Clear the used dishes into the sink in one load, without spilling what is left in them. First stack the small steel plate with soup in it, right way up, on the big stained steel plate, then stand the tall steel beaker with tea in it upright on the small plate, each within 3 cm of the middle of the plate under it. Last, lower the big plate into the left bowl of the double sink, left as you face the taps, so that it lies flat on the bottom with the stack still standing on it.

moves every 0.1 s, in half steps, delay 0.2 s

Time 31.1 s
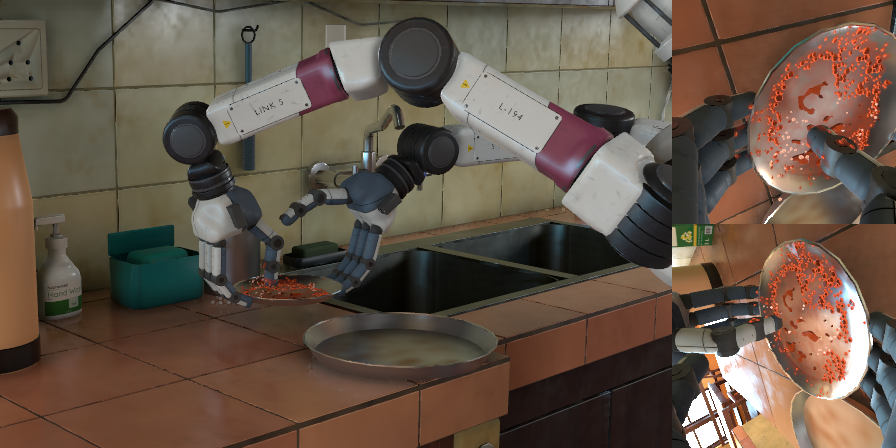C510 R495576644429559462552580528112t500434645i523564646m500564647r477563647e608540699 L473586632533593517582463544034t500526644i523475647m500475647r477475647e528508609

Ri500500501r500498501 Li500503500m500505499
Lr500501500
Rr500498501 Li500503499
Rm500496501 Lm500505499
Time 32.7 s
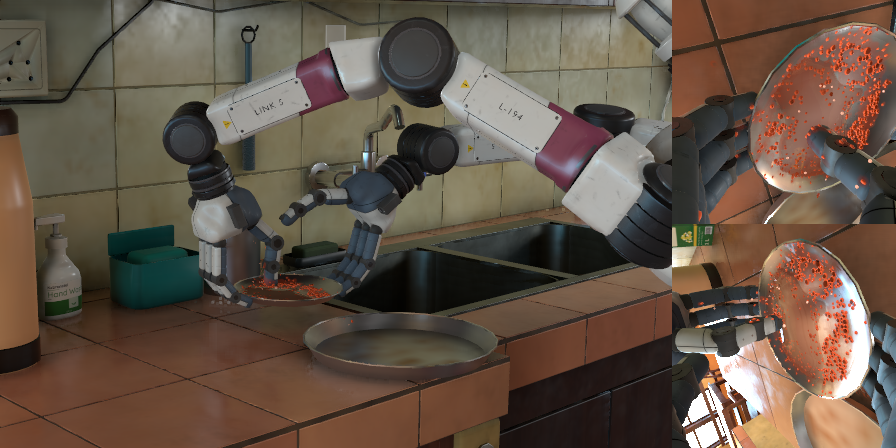C510 R494576644429559462552580528113t500434645i523564647m500564647r477565647e608540699 L473586632533593517582463544033t500526644i523476647m500475647r477476647e528508609

hold
hold
Li500502500
hold
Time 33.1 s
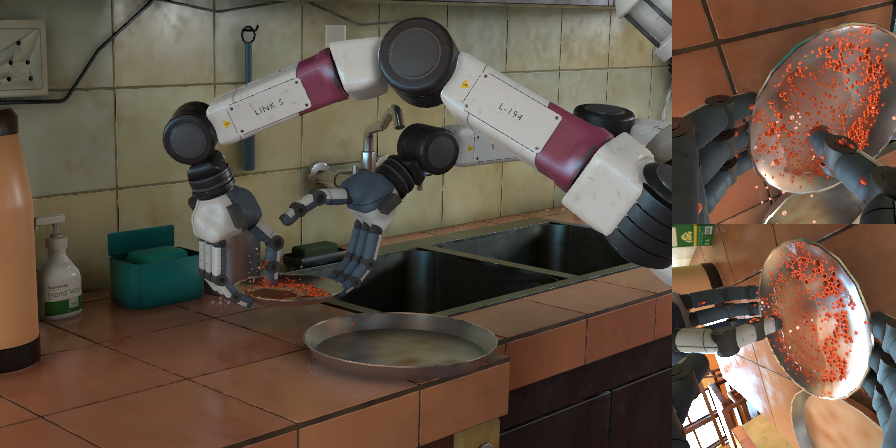C510 R494576644429559462552580528113t500434645i523564647m500564646r477564646e608540699 L473586632533593517582463544033t500526644i523476647m500475647r477476647e528508609

Rr500497501
Li500502499m500505498
hold
L504500499
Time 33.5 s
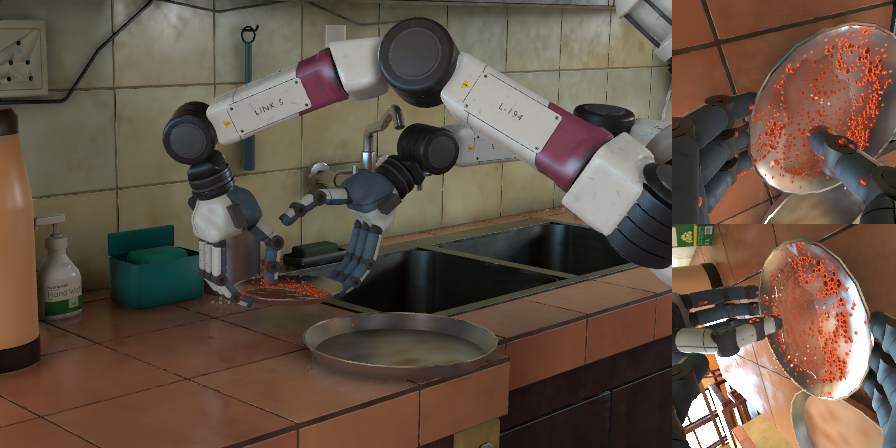C510 R494576644429559462552581528112t500434645i523564647m500564646r477564646e608540699 L473586632533593517582463544033t500526644i523475647m500475647r477476647e528508609

R501500496 L507500496
R506500491498498502500 L511500492
R511498485 L518500486502498500500
R518498478498498502500 L524500479502496500500r500500499
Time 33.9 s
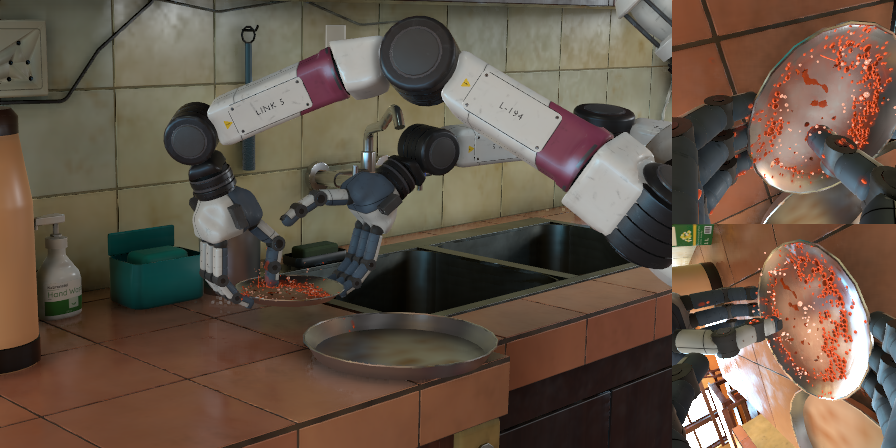C510 R495576643429559462552581528112t500434645i523564647m500564646r477564647e608540699 L474586632533593517581463544033t500526644i523475646m500475646r477476647e529507609

R526498468498496502500 L533498469500496500500m500505500r500500499
R533500463498494502500 L539498462500496500500m500506500r500499500
R538500458500494502500 L544500456500496498500i500502500r500500501
R542498453500494500500 L547500452500494498500
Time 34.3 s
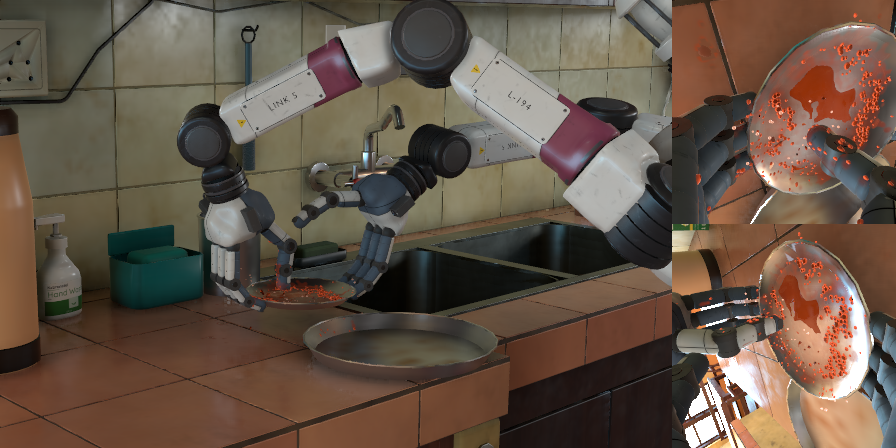C510 R499576639430559460551581529112t500434645i523564647m500564646r477564647e610538701 L478586627532593519580463546033t500526644i523475646m500475646r477475646e532501607

R543498451498494500500 L549500449500494500500r500501500e532460487
R544500453498494502500i500501500 L551498451500494500500e535466501
R544500454498494502500i500501500 L551500451500494498500e534476518
R544498453498492500500i500500501 L551500449500494498500e532484528
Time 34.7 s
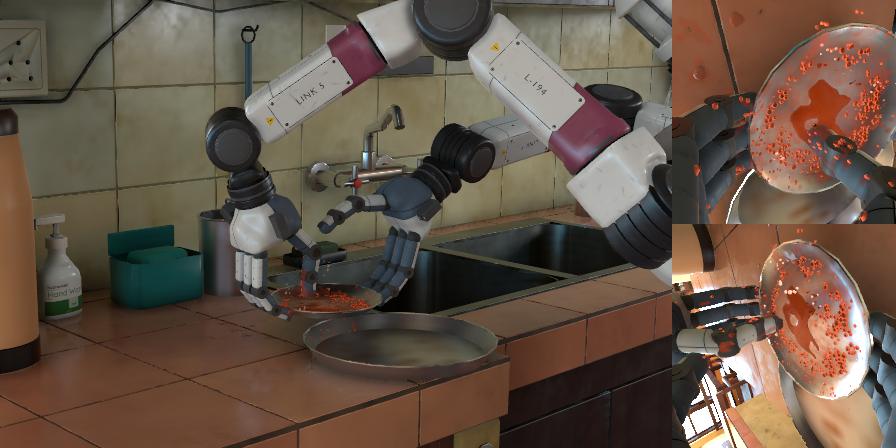C510 R509576629432559457550581531112t500434645i523564647m500564646r477564647e611533702 L488586616531593521578463550033t500526644i523475647m500475647r477475647e538493603

R543498451498492500500i500499500 L551500449500496498500e531490533
R544500453498494502500i500499500 L551500451500496498500e527496533
R544502453500494502500 L549500451500494498500e526500538
R542498453500494500500 L549500451500494498500m500506498e519504533
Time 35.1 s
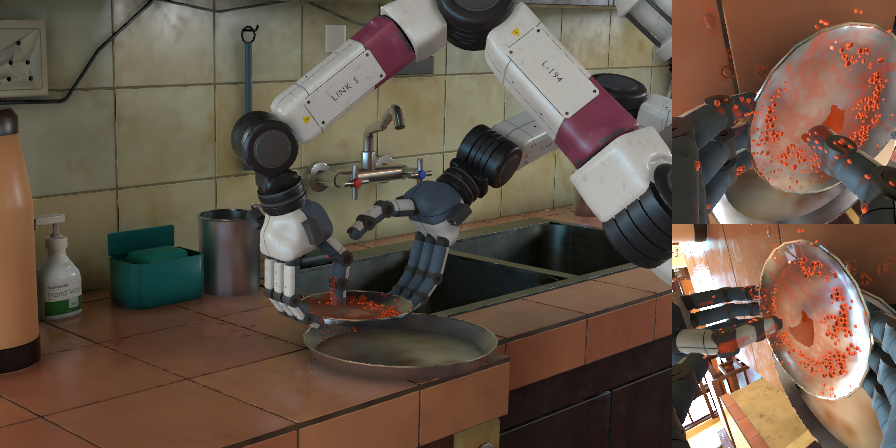C510 R517576621433559454548581533112t500434645i523565647m500564646r477564647e612529702 L497586607531593522576463553033t500526644i523475647m500475647r477475647e545489608

R538496456498494500500 L546500456500496500500e516506531
R531500463498494500500 L539500462500496500500i500502499e511508526
R525502471 L531502471500496498500e503514524
R520504476498496502500 L524506477m500505499e499518525
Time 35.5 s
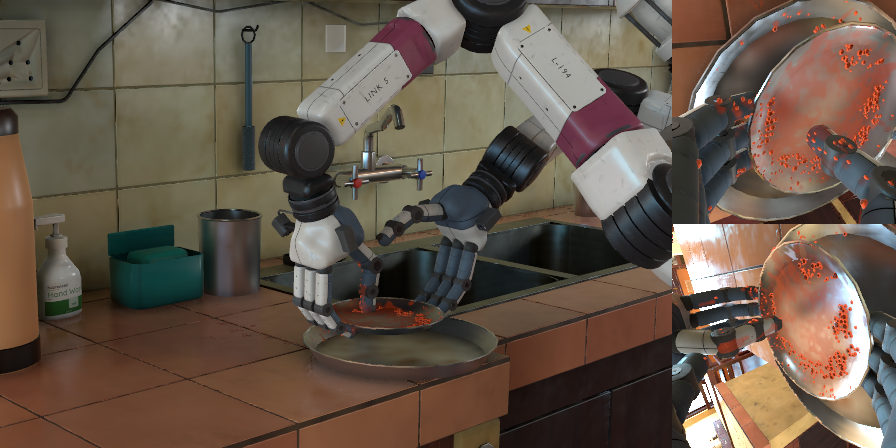C510 R526576611435559452547581536112t500434645i523564647m500564646r477564647e612527701 L507586597529593523574463556033t500526644i523476647m500476646r477475647e549489614

R513510483 L517512484e494520522
R506518491m500495502 L511518494e490524520
R501522494 L505522497e491520518
R499522496 L504522499500498500500e489522515
